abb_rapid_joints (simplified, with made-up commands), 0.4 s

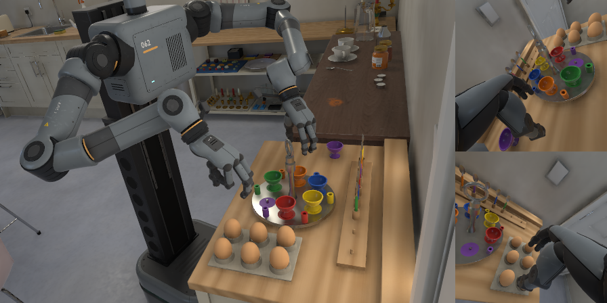R joints 8 57 -19 131 32 -78 47, 521 -257 167, 0 0 -100, 100 0 0, 67, tips 16 5 123, 27 88 125, 6 89 125, -13 40 66. L joints 61 64 -74 107 -123 44 -141, 526 81 96, 0 -1 -100, -88 48 0, 71, tips 16 -3 123, 28 -90 125, 6 -90 125, -13 -40 67. Torso joints 681. Base. Camera 971 -782 655, -56 66 -50, 81 57 -14
T_ROB_R: MoveAbsJ [8.2,57.2,-18.9,130.8,32.2,-78.1,46.7], v10, fine, tool0;
T_ROB_R: g_MoveTo 67.2;
T_ROB_R: Set_thumb [16.5,4.8,123.4];
T_ROB_R: Set_index [27.3,88.2,124.5];
T_ROB_R: Set_middle [5.6,88.8,124.8];
T_ROB_R: Set_ring [-13.1,40.1,66.3];
T_ROB_L: MoveAbsJ [61.5,64.2,-73.7,107.0,-123.0,44.4,-141.0], v10, fine, tool0;
T_ROB_L: g_MoveTo 70.6;
T_ROB_L: Set_thumb [16.4,-3.1,123.5];
T_ROB_L: Set_index [27.5,-90.0,124.8];
T_ROB_L: Set_middle [5.6,-90.4,124.7];
T_ROB_L: Set_ring [-13.1,-40.1,66.6];
Set_torso [681.4];
Set_base [0.0,0.0,0.0];

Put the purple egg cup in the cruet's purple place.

T_ROB_R: g_MoveTo 66.9;
T_ROB_R: Set_thumb [16.6,4.8,123.4];
T_ROB_R: Set_index [27.5,88.3,124.5];
T_ROB_R: Set_middle [5.6,88.6,124.8];
T_ROB_R: Set_ring [-13.3,40.3,65.6];
T_ROB_L: MoveAbsJ [59.7,70.4,-73.7,99.1,-114.8,38.7,-148.9], v300, fine, tool0;
T_ROB_L: Set_thumb [16.5,-3.1,123.5];
T_ROB_L: Set_index [27.4,-90.4,124.8];
T_ROB_L: Set_middle [5.6,-90.6,124.7];
T_ROB_L: Set_ring [-13.2,-40.4,65.8];
